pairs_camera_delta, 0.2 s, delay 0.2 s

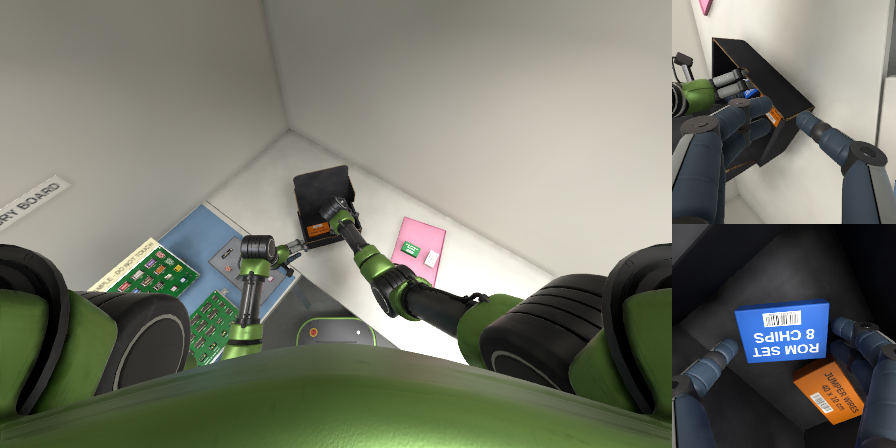R 9 -6 1032, 0 45 89, -24 87 -44, 85, tips 0 -52 145, 12 50 147, -12 50 147. L -131 102 866, 56 -7 83, -56 71 43, 22, tips 0 20 145, 12 -19 147, -12 -20 147. Base. Head 0 63. Camera 938, 0 -45 -89

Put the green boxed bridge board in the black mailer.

R: position x=+0 y=-13 z=-27 rotation rx=-0.1 ry=+0.3 rz=+0.5 grip=-1 thumb thumb_x=+0 thumb_y=+1 thumb_z=+0 index index_x=+0 index_y=-1 index_z=+0 middle middle_x=+0 middle_y=-1 middle_z=+0 | L: position x=+0 y=+0 z=+0 rotation rx=+0.1 ry=+0.0 rz=+0.0 grip=+1 thumb thumb_x=+0 thumb_y=+0 thumb_z=+0 index index_x=+0 index_y=+0 index_z=+0 middle middle_x=+0 middle_y=+0 middle_z=+0 | base forward=+0 left=+0 turn_left=+0.0 | head pan=+0.2 tilt=+0.0
